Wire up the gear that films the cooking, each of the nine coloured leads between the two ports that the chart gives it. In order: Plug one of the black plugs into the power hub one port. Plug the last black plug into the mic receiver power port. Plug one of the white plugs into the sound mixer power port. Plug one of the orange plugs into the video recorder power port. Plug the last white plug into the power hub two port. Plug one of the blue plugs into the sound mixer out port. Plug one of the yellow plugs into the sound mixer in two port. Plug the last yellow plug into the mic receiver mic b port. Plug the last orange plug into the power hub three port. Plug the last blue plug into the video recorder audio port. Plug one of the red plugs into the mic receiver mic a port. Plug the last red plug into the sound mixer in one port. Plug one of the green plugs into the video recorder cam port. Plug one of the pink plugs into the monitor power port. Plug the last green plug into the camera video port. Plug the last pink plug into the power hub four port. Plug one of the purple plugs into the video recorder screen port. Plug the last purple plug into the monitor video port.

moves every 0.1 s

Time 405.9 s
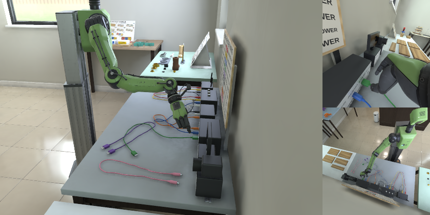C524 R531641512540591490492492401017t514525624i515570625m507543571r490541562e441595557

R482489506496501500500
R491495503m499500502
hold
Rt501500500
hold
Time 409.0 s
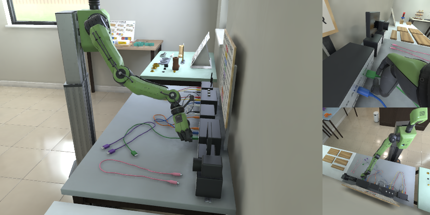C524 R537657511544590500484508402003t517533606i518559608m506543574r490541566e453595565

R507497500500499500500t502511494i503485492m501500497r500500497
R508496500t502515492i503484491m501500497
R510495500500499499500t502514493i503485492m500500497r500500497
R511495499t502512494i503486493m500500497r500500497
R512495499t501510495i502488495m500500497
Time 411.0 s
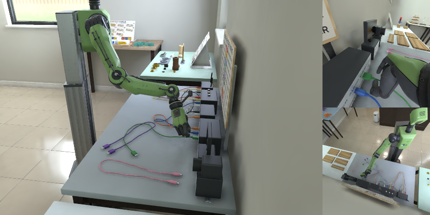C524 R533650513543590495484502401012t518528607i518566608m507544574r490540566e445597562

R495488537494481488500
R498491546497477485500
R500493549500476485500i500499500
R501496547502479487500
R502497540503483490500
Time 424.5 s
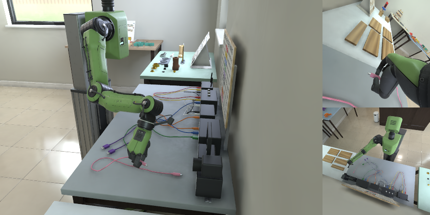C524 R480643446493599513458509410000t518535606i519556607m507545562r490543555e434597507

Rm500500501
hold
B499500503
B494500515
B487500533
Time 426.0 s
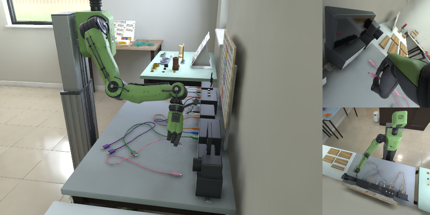C524 R515643480489599510491509401000t518535606i519556607m507545562r490543555e451597522

hold
hold
R500500501
hold
hold
hold
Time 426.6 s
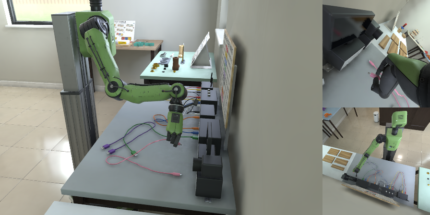C524 R514643479489599510490509401000t518535606i519556607m507545562r490543555e451597522

R501502500498501497500
R502506499496502492500
R503510498494503487500
R505514498493504483500
R509518497495503480500
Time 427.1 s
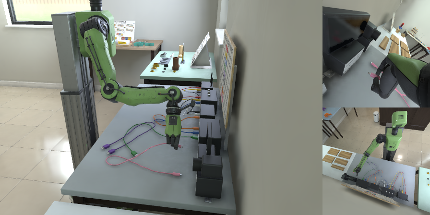C524 R516647478506600503487503401000t518535606i519556607m507545562r490543555e444600522

R512520497497502480500
R513519497499500486500t501508496i502492495
R512515498501500492500t501510495i502490494
R508508499501500496500i502491494
Rt501507497i501493496
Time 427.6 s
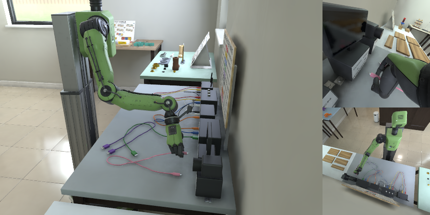C524 R523656477527596501487505401000t518535605i519556607m507545562r490543555e441603523

R500500501
hold
hold
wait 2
R501499500
hold
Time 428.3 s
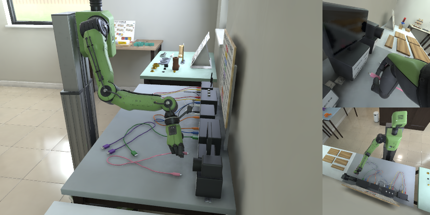C524 R523655477528596501487505401000t518535606i519556607m507545562r490543555e441603523

hold
hold
R504501499501500501500
R509502498502499501500
R514502498502498501500
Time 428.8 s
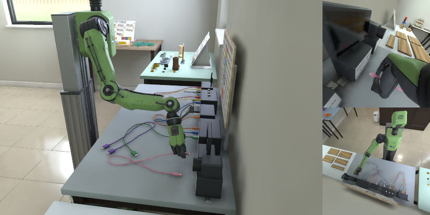C524 R525656476527596503488506401000t518535606i519556607m507545562r490543555e444602524

R514502498503499501500
R512501498
R508500499
hold
R500500500500500500500
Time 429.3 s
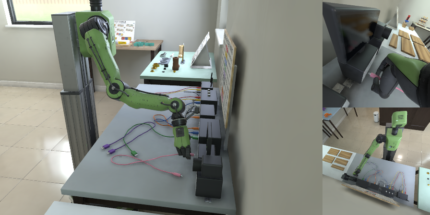C524 R530657476526596506488509401000t518535606i519556607m507545562r490543555e451600526

hold
hold
R502499499
R504499499500500499500
R504499499
R503499500500500499500
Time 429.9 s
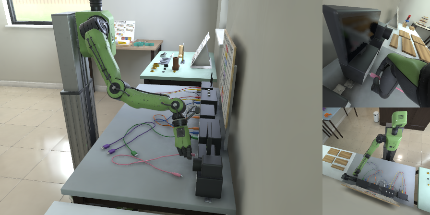C524 R531657475527596506488509401000t518535606i519556607m507545562r490543555e452599526

R503499500
R504499500
R504499500t502508496i502492495
R504499500500500500500t502510495i502490494
Rt502512494i502488493
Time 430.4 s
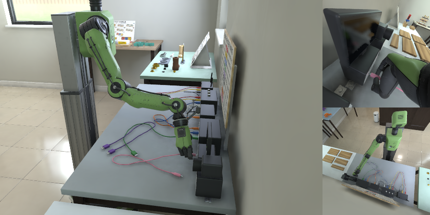C524 R532656475527596507488510401000t518535605i519556607m507545562r490543555e453599526

Rt503514493i503486491
Rt503516492i503484490
Rt503517491i502482487
R503499501t503517490
Ri504483488
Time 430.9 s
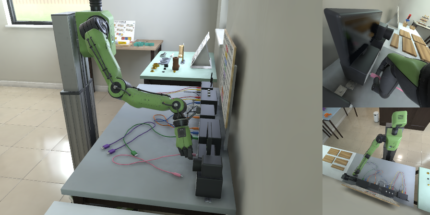C524 R532656475527596507488510401000t517536605i519556608m507545562r490543555e453599526

R503499501500499500500
R505499502501499501500
R506498502501500501500
R505498502
hold
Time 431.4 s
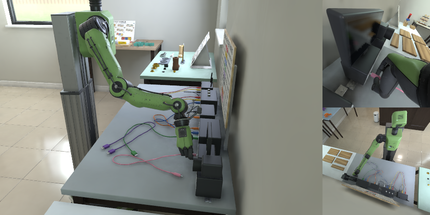C524 R532657475526596508488511401000t517536605i519556608m507545562r490543555e455598526

hold
R506498502501499500500
R508498502
R509498501
R510498501
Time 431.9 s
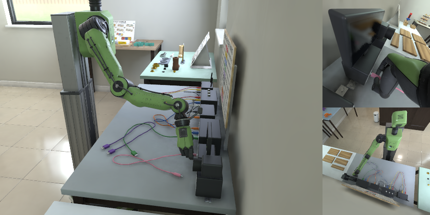C524 R533657475526596509488512402000t517536605i519556608m507545562r490543555e456597527

hold
hold
hold
hold
R503498502
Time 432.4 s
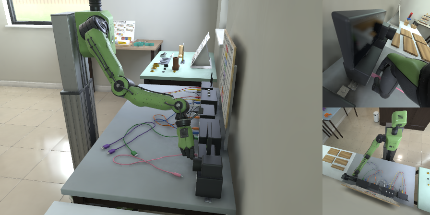C524 R534657475526596509488513402000t517536605i519556608m507545562r490543555e457597527

R501499501t503512494i503486491
R501499501t501504498i501495497
R501499501t500499500i500501500
Rt500498500i500502500
Rt500496500i500502500
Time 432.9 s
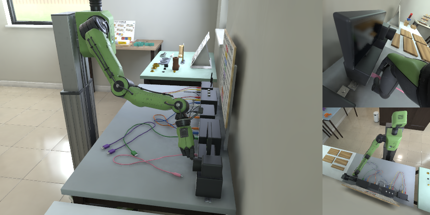C524 R534656475526596508488512401002t517535605i518559608m507545562r490543555e457597527

R501500501500500500500t500495500i500503500
Rt500494502i499507500m500499505r500498504
R499499500t500496501i499507499m500498507r500497506
Rm500499508r500498508
Ri500501500m499500506
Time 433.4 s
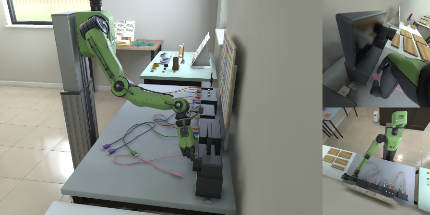C524 R534656475526596508488512401012t517528606i517567607m507543569r490540561e457597527

R499499500m499500505r500500504
R495492501499501502500r500500503
R488484501499503504500i500499500
R474480505497507505500
R459481510496512503500
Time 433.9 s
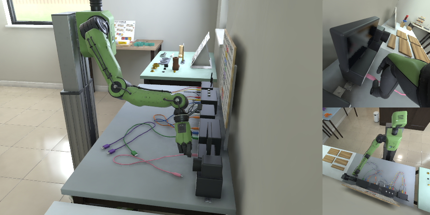C524 R529651476522597505483509402011t517528606i518566608m506543574r490541566e452598525

R446489516495516501500
R439495519494518498500
R435499522493518497500
R435499522493518497500
R436499522494517497500
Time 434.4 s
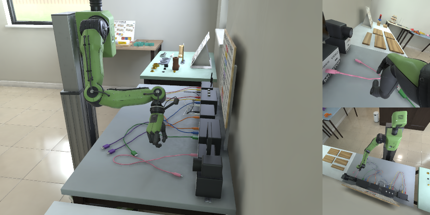C524 R498647485525596487455499411011t517528606i518566608m506543574r490541566e423603519

R437500522494516496500
R442500520494514496500
R450500517495512497500
R463500513497510499500
R474501509498507499500
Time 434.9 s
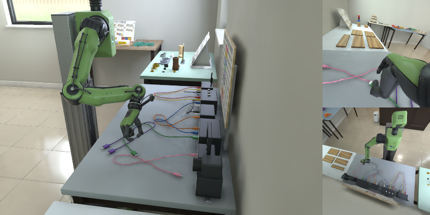C524 R470646494526592472435495424011t517528606i518566608m506543574r490541566e402599516

R487501505
hold
R500500500
hold
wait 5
Rt501499501i500501502
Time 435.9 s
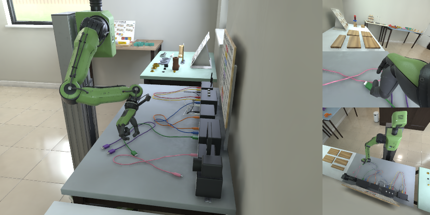C524 R467647495526592471433495426011t517528606i518566608m506543574r490541566e400599516

Rt501494509i498509511
Rt501482517i497523517
Rt499469516i498532513
Rt498471509i500526505
Rt499477501
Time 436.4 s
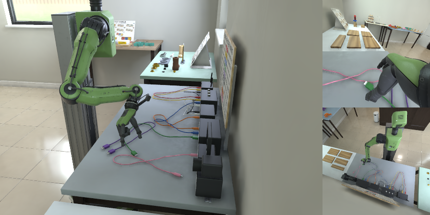C524 R467647495526592471433495426061t516496625i515601625m506543574r490541566e400599516

Rt498489499i500507499
Rt499494499
hold
R499500500500501500500t499507501i500497501
R499504500501503500500t500512501i500489501
R499509501501506499500t500513501i500488501
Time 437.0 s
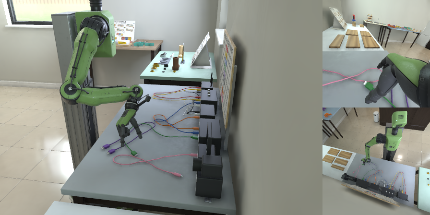C524 R467648495525592470431495428058t515497624i515596626m506543574r490541566e400599516

R499515502502509498500t500512500i500489500
R499519502502512498500t500512500i500490500
R499519502502511499500t500513500i500489500
R499514502502508499500t500513500i500489500
R499508501501505499500t500511500i500489500
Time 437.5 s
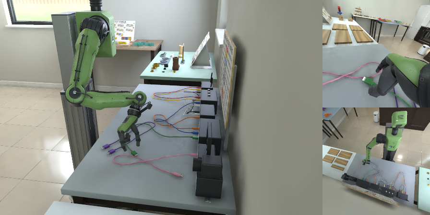C524 R466656496522593470420500440031t515516624i515579626m506543574r490541566e404605522

Rt500509500i500488500
Rt500508500i500494500
Rt500502500i500494500
Rt500503500
Ri500495499
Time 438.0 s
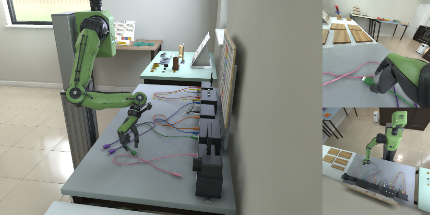C524 R466656496522593469419500441018t515523625i515569626m506543574r490541566e404605523

R501500500
R503502499501501501500t500503499i500495499
R505505497t501510498i501490498m500500498r500500498
R505508497501501501500t500502500i500499500m500501500r500499500
R503510498501501499500t500508499i500494499m500500499r500500498
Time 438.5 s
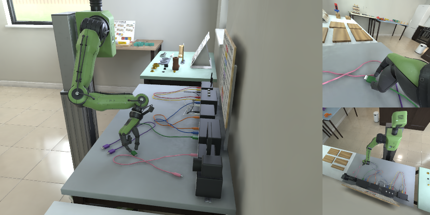C524 R468659495521593471418500442008t516530624i516562624m506544573r490540565e406606523

R501508499t499496501i499506501m500500502r500500501
R500506500500501499500
R500504500i499505501
hold
Rt500503500i500499500
Rt500505500i500496500
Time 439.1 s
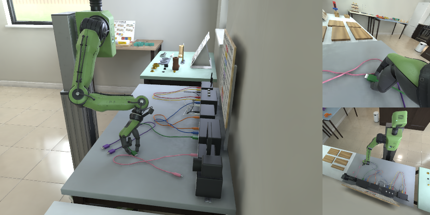C524 R468661494522593471418501443011t515528624i515566625m506543575r490540566e406607524

hold
Rt500504500i500496500
Rt500499500i500499500
Rt501511496i502488496m500500498r500500499
Rt502525490i504476490m500500497r500500497
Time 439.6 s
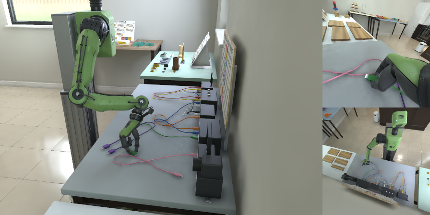C524 R468661494522593471418501443006t515532624i516563625m506543574r490540565e406607524

Rt504535484i506467484m500500497
Rt503530487i505471487m500500497r500500497
Rt504533485i506469485m500500497r500500497
Rt503530486i505471486m500500497
Rt503524490i504476490m500500497r500500497
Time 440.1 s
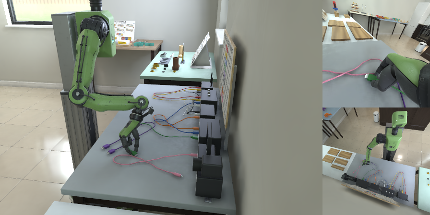C524 R468661494522593471418501443004t515534623i516562625m506544569r490540561e406607524

Rt503527488i504473488m500500497r500501497
R500500500t504532485i506468484m500500497
R500495500m500500497r500501497
R501489500499499500500t503526489i504474488m500500497
R505482500498498499500t502518493i503481493m500500497r500501498
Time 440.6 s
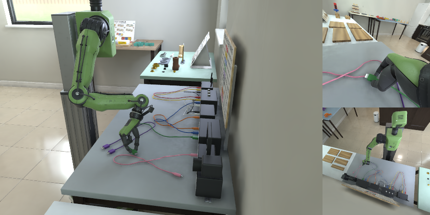C524 R468658494522593470418501443004t515534624i515562625m506544564r490542556e406606524

R510478500497496497500t501514496i502486496m500501498
R518474500498493495500r500501499
R524472500499490496500m500501499
R532473499501486500500
R539478498503482505500
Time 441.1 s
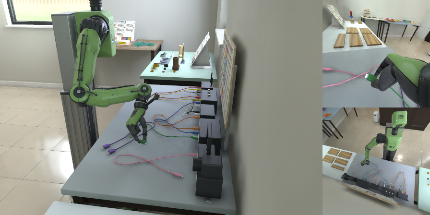C524 R481645494530592473430503429006t515533624i515563625m506545562r490543555e410604519

R545486497505478507500
R548495497506477507500
R545500497505478505500t502518493i503482493
R541501498504480502500t503522491i504478491m500500501
R532501499502485500500t503525489i505475489
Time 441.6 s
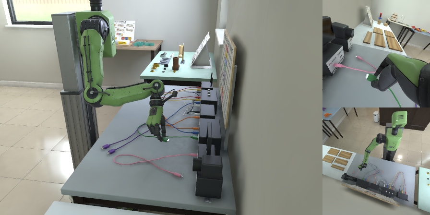C524 R503643493528596492461504408005t516533624i515562625m506545562r490543555e425605521

R523501500502489500500t503528488i505472488
R513501500501494500500t503527488i505473488
Rt502519493i504481493m500501499r500501500
Rt501514496i502486495
hold
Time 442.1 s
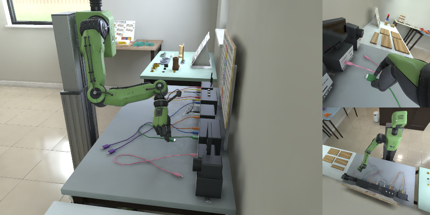C524 R508643493528596496467505406006t515533624i517562625m506546562r490544555e429605522

hold
hold
B498500495
B491500482
B481501464
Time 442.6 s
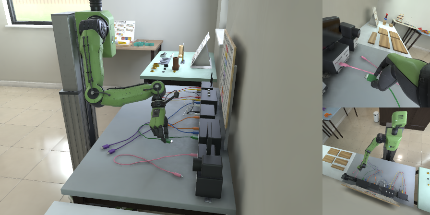C524 R502644490528596495464505407006t515533624i516562625m506546562r490544555e425605522

R496499500500500499500 B472501449
B467502441
R498499500 B465502439
Rt502515494m500499501 B468501443
B475501455
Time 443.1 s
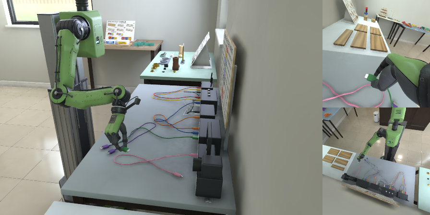C524 R456643474527596489446505416006t515533624i516562625m506545562r490544555e389605521

B484500469
R502500500 B495500487
R503500501 B510500498
B526500500
B541500497
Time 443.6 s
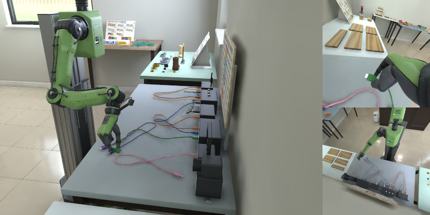C524 R455643471527596488443506418006t516533623i516562625m506545563r490544555e385605521

B552500496
B558500497
B560499497
B556499497
B548500499
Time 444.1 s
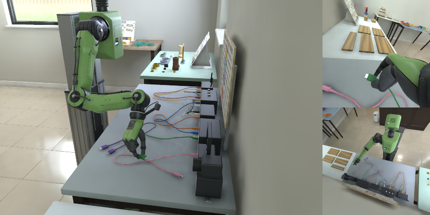C524 R482643461526596488442505419006t516533623i516562625m506545563r490544555e411605512

B536500502
Rt503514496 B520500500
hold
hold
hold
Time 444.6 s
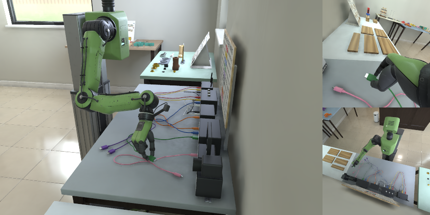C524 R488643459526596488442505419006t517533624i516562625m506545563r490544555e420605509

hold
hold
hold
hold
hold
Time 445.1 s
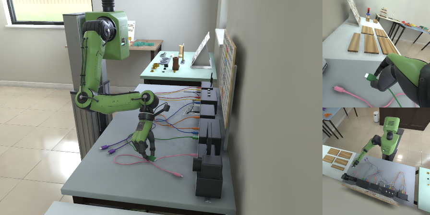C524 R488643459526596488442505419006t517533624i516562625m506545563r490544555e420605509

hold
Rt500515495
R501500499
R506500495500497500500
R513501489499493500500
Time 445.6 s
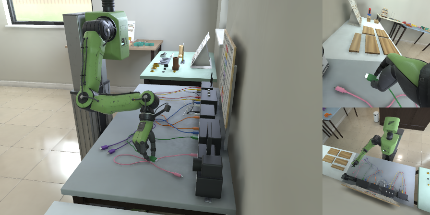C524 R490643457527596488444505417006t516533624i516562625m506545563r490544555e421605509

R522503481499488499500
R530504474498485499500
R537505467496481498500t502518494i502482494
R541506464495479497500t502522492i503479492
R540510469495482496500t503525490i504476490
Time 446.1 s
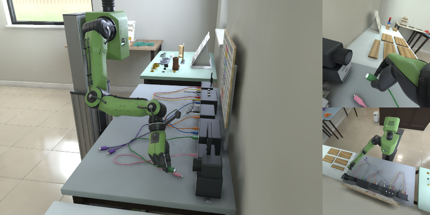C524 R508646442532594493472502404005t516533624i516562625m506545563r490544555e432603507

R535513476497486495500t503528488i505473487
R526513485498492495500t503531486i504469485
R518512492499496495500t504532485i502468483
R508507497t506532485i505468484
Rt505530487i505471487
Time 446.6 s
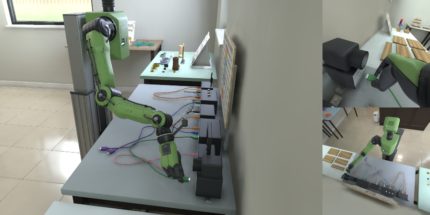C524 R518652437539592495483502401005t516533624i516562625m506545563r490544555e443601507

R499500500500500500500t504522491i503479491m500501499
Rt501514495i502487495
R500500500
hold
R502500500499498500500m500500501
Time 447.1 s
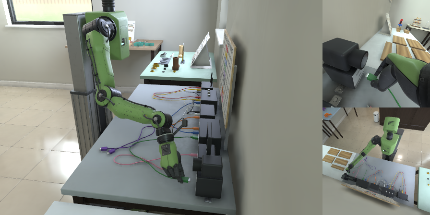C524 R518652436539592495483502401006t517533624i515563625m506546562r490544555e443601507

R504501499498496500500
R507501498498495501500
R509501497498495501500
R509501498499496500500
R506500499
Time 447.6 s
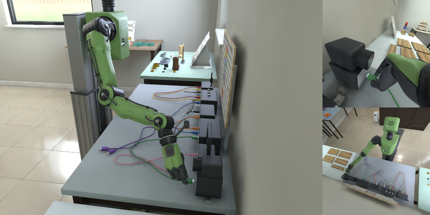C524 R522653435539592495491499400006t517533623i515563625m506546562r490544555e446600507

R504499499
R504499499
R504500500501500499500t500513496i503485495
R504500500501501499500
R504499500501501499500t501517494i503481494
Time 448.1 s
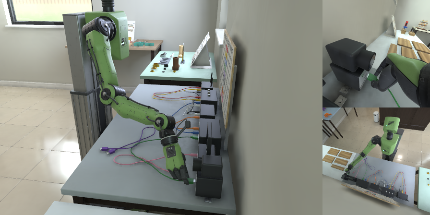C524 R523653435539592496490500401006t516533624i516563625m506546563r490544555e448599507

Rt502521492i504478492
Rt502525490i504475490
Rt503528488i505472487
Rt505530486i502469484
Rt509522492i496477489
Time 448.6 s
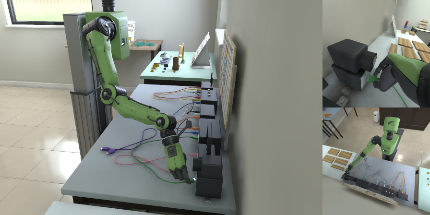C524 R524652435540592496490500401004t509535623i517561625m506546563r490544555e449599507

Rt512514496i500484494m500500499
R500500500t512513496i499487495
Rt511517494i496482493
Rt508517494i499484494
R500500500t508521492i502482493m500500501
